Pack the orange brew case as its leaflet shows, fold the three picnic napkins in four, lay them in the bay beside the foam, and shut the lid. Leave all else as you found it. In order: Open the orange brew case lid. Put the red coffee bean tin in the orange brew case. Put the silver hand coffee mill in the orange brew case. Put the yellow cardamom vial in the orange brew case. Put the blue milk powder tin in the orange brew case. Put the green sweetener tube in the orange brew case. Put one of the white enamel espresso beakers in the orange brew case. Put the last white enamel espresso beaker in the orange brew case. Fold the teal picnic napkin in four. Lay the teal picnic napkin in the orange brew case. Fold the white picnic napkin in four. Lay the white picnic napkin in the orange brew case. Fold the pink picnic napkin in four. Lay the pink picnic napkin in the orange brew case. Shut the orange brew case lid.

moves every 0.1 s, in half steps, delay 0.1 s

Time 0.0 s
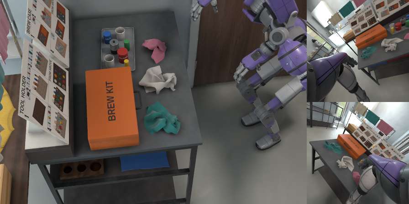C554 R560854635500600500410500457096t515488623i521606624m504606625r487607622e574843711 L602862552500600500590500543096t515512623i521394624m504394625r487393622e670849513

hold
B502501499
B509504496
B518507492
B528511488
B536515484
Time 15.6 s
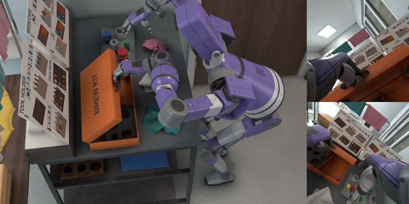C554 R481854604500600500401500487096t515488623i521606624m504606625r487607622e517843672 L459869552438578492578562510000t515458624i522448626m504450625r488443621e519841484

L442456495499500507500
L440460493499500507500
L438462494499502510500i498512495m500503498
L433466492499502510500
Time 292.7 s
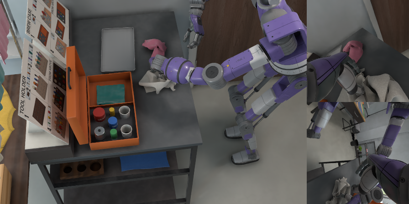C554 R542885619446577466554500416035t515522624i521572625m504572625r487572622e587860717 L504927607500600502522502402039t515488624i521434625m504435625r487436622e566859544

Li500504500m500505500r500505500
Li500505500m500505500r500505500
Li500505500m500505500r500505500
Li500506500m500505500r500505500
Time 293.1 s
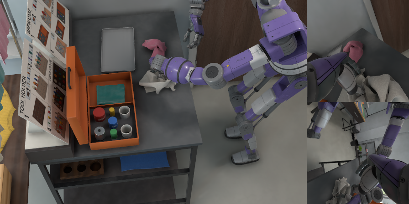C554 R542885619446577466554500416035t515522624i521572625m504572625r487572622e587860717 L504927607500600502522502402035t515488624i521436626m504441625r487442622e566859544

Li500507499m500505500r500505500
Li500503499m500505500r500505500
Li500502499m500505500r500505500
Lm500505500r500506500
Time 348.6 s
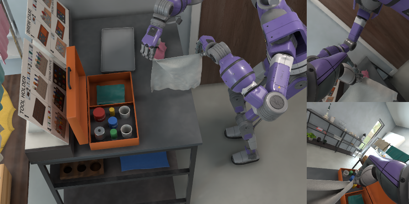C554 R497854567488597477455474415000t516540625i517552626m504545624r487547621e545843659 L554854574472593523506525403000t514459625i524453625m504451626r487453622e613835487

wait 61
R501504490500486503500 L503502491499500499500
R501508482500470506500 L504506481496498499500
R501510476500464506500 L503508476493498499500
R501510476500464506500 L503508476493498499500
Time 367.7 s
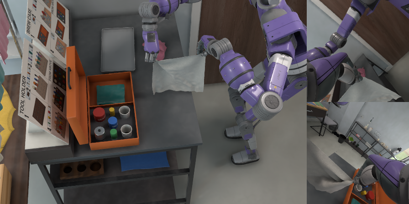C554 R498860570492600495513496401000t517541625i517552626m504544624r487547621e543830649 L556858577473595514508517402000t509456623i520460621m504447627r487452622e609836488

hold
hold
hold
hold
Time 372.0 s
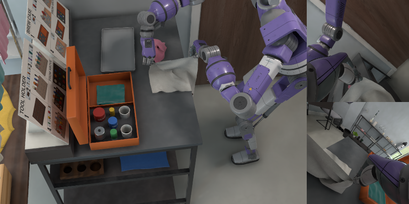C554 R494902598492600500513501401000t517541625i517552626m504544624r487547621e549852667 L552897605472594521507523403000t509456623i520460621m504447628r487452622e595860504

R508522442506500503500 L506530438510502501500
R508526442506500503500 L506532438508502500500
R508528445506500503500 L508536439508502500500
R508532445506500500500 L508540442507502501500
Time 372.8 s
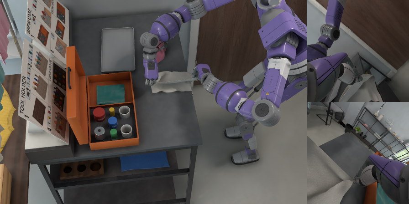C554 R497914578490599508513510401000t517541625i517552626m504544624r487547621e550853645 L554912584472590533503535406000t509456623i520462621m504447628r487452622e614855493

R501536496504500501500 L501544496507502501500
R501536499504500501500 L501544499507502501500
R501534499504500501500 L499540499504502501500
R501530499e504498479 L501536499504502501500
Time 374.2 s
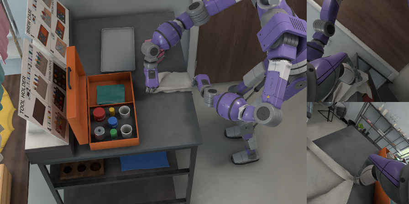C554 R497925577490599513513514402000t517541625i517552626m504544624r487547621e552854636 L555925583472587539501541409000t509456623i520462621m504447628r487453622e617865497

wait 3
Rt500519492i503486495m501499499r500502500 Lt508485494i500499500m500509495r500498500
Rt499505497i504497499m500510501r500509501 Lt507498499i501488504m500499497r499489501
Rt498489499i503512500m500522503r500518501 Lt506514501i502476505m500490498r500485500
Rt497483500i501517500m499526503r499519500 Lt506521502i501473505m500482500r500484500
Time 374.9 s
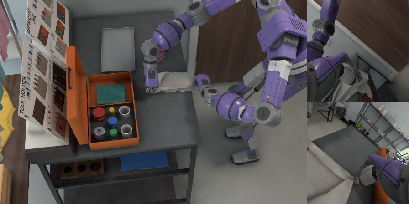C554 R497925577490599513513514402000t518540625i521552626m504549624r487552622e552854636 L555925583472587539501541409000t509455622i520459621m504445627r487447623e617865497

Rt497482499i500519498m500516500r501514500 Lt507524502i501471503m500486499r501490499
Rt499489500i500511499r501508499 Lm500492499r500491499
Rt500497500i500503500 Lt501504500i500495500m500499499
Lt499499500r500496500
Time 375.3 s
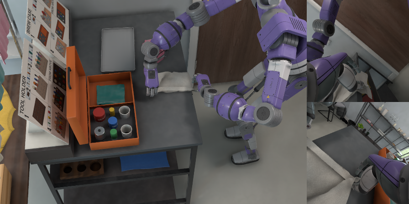C554 R497925577490599513513514402031t515523624i521570625m504569625r488569622e552854636 L555925583472587539501541409034t516478624i521429625m504430625r487433622e617865497

hold
hold
R499490499 L504490498
R501472496 L510472495
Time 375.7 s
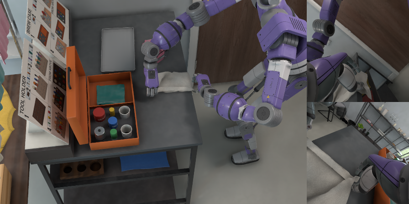C554 R497924577490599513513514402030t515524624i521569626m504569625r488570621e552853636 L555924583472587539501541409031t515476624i521430626m504430625r487430622e617864497

R503448497 L518452492e508460474
R507430504e478476553 L527438492
R507436507 L525444494
R506468505 L514472497
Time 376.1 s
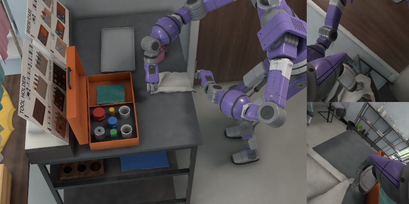C554 R498912577489599513513514402030t515524624i521569626m504569625r488570621e548849645 L560913581471588539501541409031t515476624i521430626m504430625r487430622e620855492

R503494500
L500500500
L500500500
hold
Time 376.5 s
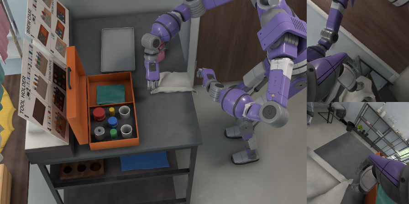C554 R498911577490599513513514402030t515524624i521569626m504569625r488570621e548849646 L560913581472587539501541409031t515476624i521430626m504430625r487430622e620855491

R501498501500498500500t500498500i500502500m500503500r500502500 L500500500499502501500t500502500i500498500m500498500r500497500
R510496507504486501500t500492500i500508500m500508500r500508500 L503500500487508505500t500508500i500492500m500492500r500492500
R520492516507474504500t500490500i500510500m500510500r500509500 L507500501475516509500t500509500i500491500m500491500r500491500
R526492522509466505500 L508498500468520511500r500493500
R525492523509464505500 L508498500468520511500t500504500
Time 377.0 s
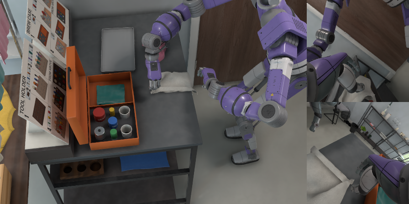C554 R501910580486598514524517405045t515517624i521577626m504577625r488578621e547849649 L561913581470590531493531405046t515483624i521422626m504423625r487422622e616852491

R526490522510462504500 L510498498466520510500
R528490520510464504500 L510500498468520511500
R528490520511464505500 L508500500468520511500
R526490522511466505500 L508500500468520511500
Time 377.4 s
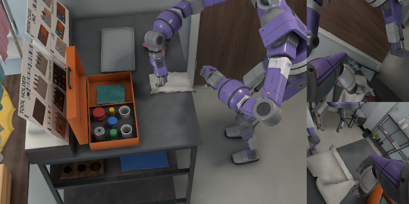C554 R506908584478596516548525416050t515514624i521579626m504580625r488579621e547848652 L563913580466593514477507403050t515486624i521421626m504421625r487420622e611852492

R526490522510464504500e495484514 L508500500466520510500
R526490522510464504500 L510500498466520510500
R526490522510464504500 L511500500468520511500
R526492522510466504500 L511502500468520511500
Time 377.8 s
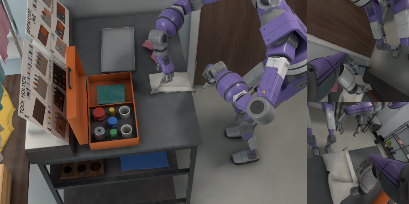C554 R511906589470594517566533433050t515514624i521579626m504580625r488579621e546845656 L564913579460592498464482409050t515486624i521421626m504421625r487420622e605853495

R526490522510466504500 L510500498468520511500
R526490522510464504500 L511502500468520511500
R526490522510464504500 L511502500468520511500
R528492523510466507500t500498500i500502500m500502500r500503500 L510502498469518510500
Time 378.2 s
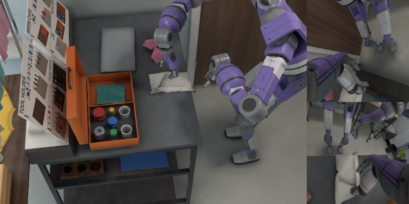C554 R516904593463592514580539454050t515514624i521579626m504580625r488579621e545844659 L566913578451586484454459421050t515486624i521421626m504421625r487420622e597856500

R535498524508470515500t500492500i500508500m500508500r500508500 L510502498466520510500
R545506525505474524500t500490500i500510500m500510500r500510500 L511502500466520510500
R550512528504476528500 L511502500468520511500
R552512529502478530500e506496549 L511502500468520511500e459510541
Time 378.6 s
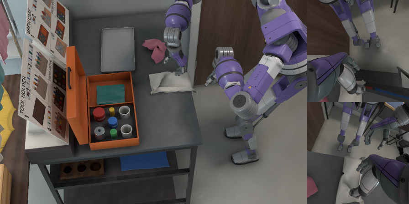C554 R524904598449585510581552474066t515507624i521588626m504588625r488588621e546843667 L568913578442577472448439441050t515486624i521421626m504421625r487420622e589859508

R549510527501478528500m500501500e506494544 L511502497468520511500
R548510528501476528500 L511504497469520512500t500502500i500498500m500498500r500498500
R550512528501476528500 L510512498478520518500t500507500i500492500m500492500r500492500
R550512528502478530500 L510520498487520523500t500510500i500490500m500490500r500490500
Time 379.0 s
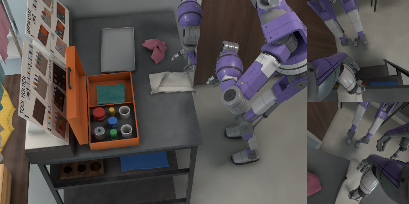C554 R534906604429570498570571489070t515504624i521590626m504590625r488590621e548843676 L570914577429562467448422466055t515488624i521419626m504419625r487418622e583861515

R548512528502478530500 L511524497492522526500
R548512528502476530500 L513524498494524527500
R546512530502476530500 L511524500494524527500
R546516527501478528500t500497500i500503500m500503500r500503500 L508524500495524528500
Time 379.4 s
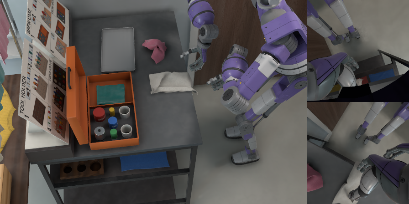C554 R543907609418555488556583499070t515504624i521590626m504590625r488590621e550846681 L571917577416548475458413476070t515496624i521411626m504411625r487410622e586865516

R543528521497482530500t500495500i500505500m500505500r500505500 L508524497495524528500
R542540514493486534500 L508524497494524527500
R541546511490488534500 L508524497494522527500e521516495
R540546510490490534500 L507524498494522527500e535522489
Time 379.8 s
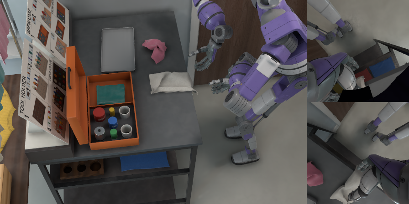C554 R551913613409535476536593502079t515500624i521594626m504594625r488594621e554856682 L572922577405529489473405486071t515496624i521411626m504411625r487410622e589868515

R538546509488488536500e538566503 L508524497494524527500e543522483
R540546507488488536500e550570511 L507524498495524528500t500503500i500497500m500497500r500497500e543520483
R540548510490488534500e559568516 L495532506498520531500t500505500i500495500m500495500r500495500e544526491
R536550509490488534500e563564518 L481542515503516535500e547534503
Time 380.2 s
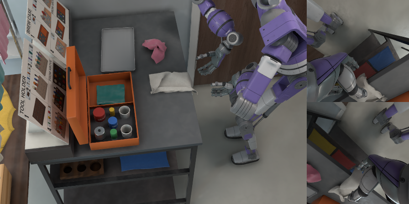C554 R560922614406509467512599496080t515499624i521594626m504594625r488595621e564870684 L573926577400508504491401493073t515497624i521409626m504409625r487409622e599873513

R518556495487490534500e563560509 L472546521504514537500e547538511
R499562480486492536500e564560496 L471546519504514537500e540538518
R489568471486492536500e565560487 L471548519505514535500e524536530
R488564472486492533500e560554480 L471546519505512532500
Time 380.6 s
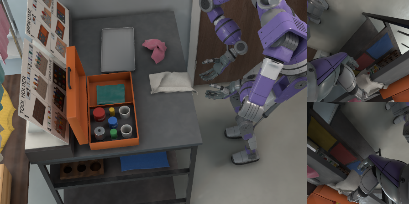C554 R563932612410482461487598486080t515499624i521594626m504594625r488595621e578883684 L568935581403482513517402490080t515501624i521406626m504406625r487405622e606881517

R491542483491494522500e539532485 L479528513502508521500
hold
R496502499 L499502499500500500500
hold
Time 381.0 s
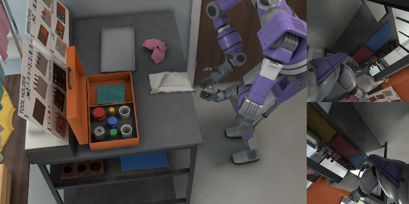C554 R562939609414469460475595480080t515499624i521594626m504594625r488595621e583887682 L565939584407469518529405488080t515501624i521406626m504406625r487405622e606884520

L500500500
R496500499t500499500i500501500m500501500r500501500 L496500502t500501500i500499500m500499500r500499500
R477500495499500501500 L476506499502500504500
R457502490499500504500 L456512497503500511500
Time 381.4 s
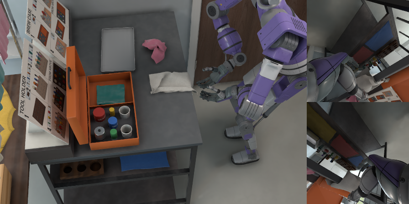C554 R561939609414469460475595480081t515499624i521595626m504595625r488595621e582887681 L564939584406469517529405487081t515502624i521405626m504406625r487405622e606884521

R452502490497500506500 L447510495502500516500
R453502494496500507500 L449508493502500513500
R456500494497500506500 L452504493503500511500
R460496496499500504500t500503500i500499500m500497500r500498500 L456500494502500510500t500498500i500501500m500501500r500502500
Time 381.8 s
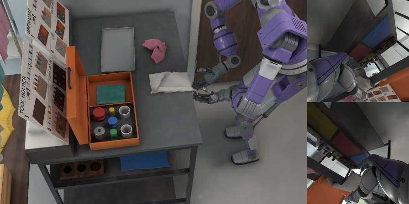C554 R551939607415464460471593478082t515498624i521595626m504595625r488595621e580886680 L554941583410460517538409486082t515502624i521405626m504405625r487404622e603885524

R473486497i500499500m500499500 L470490497t500496501
R487478499t500509501i500497500m500497500r500495500 L487478499t500490501i500504500m500503500r500503500
R499474499t500504500i500497500m500496500e486488506 L499472499498500496500t500497500i500503500e489482482
R503476500t500504500i500497500m500495500r500494500 L503472500498500493500t500497500i500501500m500501500r500504500
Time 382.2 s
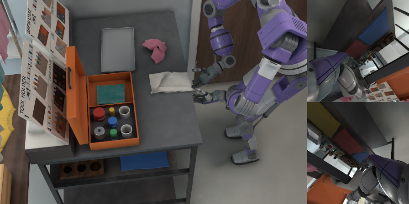C554 R547936606416463461470593478074t515503625i521593626m504593625r488592621e577883681 L549938582411457517541410485074t515496625i521408626m504407625r487407622e601883523

R506482500t500502499i500497499m500495500 L509476503498500490500t500503499i500500499m500502500r500502500
R510488501501500499500t500502500i500497500m500496500 L513482504500500492500t500501500i500499500m500501500r500505500
R508492500i500496500 L511488502500500494500t500493500i500504500m500503500
Rt500505500r500496500 Lt500499500i500503500r500501500
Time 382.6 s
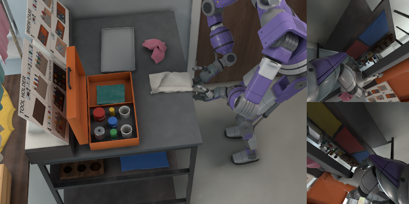C554 R548933607416464460470593478067t515507624i521590625m504587625r488587621e576882682 L551934583409463517535407486074t515497625i521408625m504409625r487411622e601880519

Rt500510500i500495500m500498500 Lt500497500m500501500r500502500
Rt500501500i500499500m500499500r500499500 Lt501490499i500507500m500505499r500504500
Rt500497500m500501500r500502500 Lt500501500i500501500m500501500r500499500
Rt500494500i500501500m500501500 Li500499500
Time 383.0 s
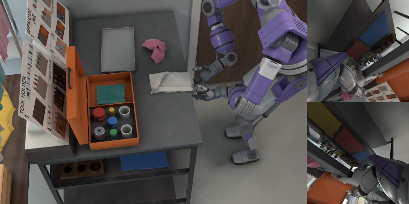C554 R548932606416464460470593478058t515512625i521586626m504586625r488585621e576882682 L551933582409463517535407486061t515489625i521414625m504412625r487414622e601880519

hold
hold
hold
R506496500503500494500t500503500i500497500m500497500r500498500 L504494501498500493500t500498500i500503500m500503500r500503500
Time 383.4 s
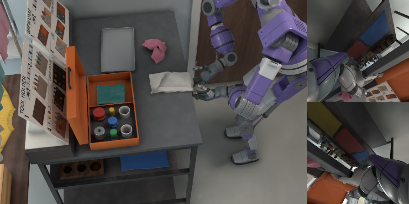C554 R548933606416464460470593478064t515507624i521586626m504587625r488586621e576883682 L551933583409463517535407486068t515494625i521412625m504412625r487411622e601880519

R511492500505500489500t500504500i500499500m500499500r500495500 L510490504497500486500t500497500i500505500m500505500r500505500
R514488500507500484500t500511500i500495500m500497500 L514486505495500482500
R516486501508500483500t500504500m500496500r500496500 L516484507497500480500t500495500i500505500m500505500r500505500
R516480498509500481500t500504500i500496500m500495500r500496500 L514480505496500477500t500492500i500505500m500505500r500505500
